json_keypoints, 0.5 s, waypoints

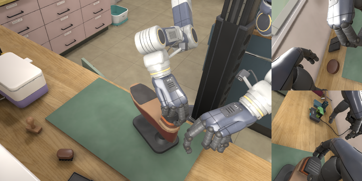R 569 161 183, 0 0 -100, 21 98 0, 44, tips 15 15 124, 24 74 126, 5 74 125, -10 42 59, -22 41 54. L 628 306 229, 34 6 -94, -77 60 -24, 75, tips 15 -2 124, 24 -91 126, 7 -91 125, -10 -40 66, -21 -39 60. Base. Camera 969 412 718, -51 -52 -69, -72 69 0
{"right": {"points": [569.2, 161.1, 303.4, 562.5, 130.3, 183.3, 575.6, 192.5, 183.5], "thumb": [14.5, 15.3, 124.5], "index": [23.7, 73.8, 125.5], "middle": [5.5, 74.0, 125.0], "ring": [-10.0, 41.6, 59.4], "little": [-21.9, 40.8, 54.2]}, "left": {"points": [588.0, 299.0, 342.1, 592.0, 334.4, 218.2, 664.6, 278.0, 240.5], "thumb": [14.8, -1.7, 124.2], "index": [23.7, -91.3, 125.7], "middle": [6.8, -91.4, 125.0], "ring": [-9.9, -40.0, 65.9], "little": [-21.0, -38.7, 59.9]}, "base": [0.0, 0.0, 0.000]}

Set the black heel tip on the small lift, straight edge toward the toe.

{"right": {"points": [569.3, 161.0, 302.1, 561.3, 125.0, 182.1, 576.6, 197.4, 182.2], "thumb": [14.4, 10.7, 124.5], "index": [23.8, 80.2, 125.6], "middle": [5.5, 80.2, 125.2], "ring": [-10.1, 41.7, 60.3], "little": [-21.7, 40.8, 54.8]}, "left": {"points": [587.9, 298.8, 342.0, 592.2, 334.4, 218.2, 664.5, 278.1, 240.3], "thumb": [14.8, -1.8, 124.3], "index": [23.7, -91.5, 125.7], "middle": [6.7, -91.6, 125.1], "ring": [-10.0, -40.0, 65.4], "little": [-20.6, -38.7, 60.0]}, "base": [0.0, -0.1, 0.000]}
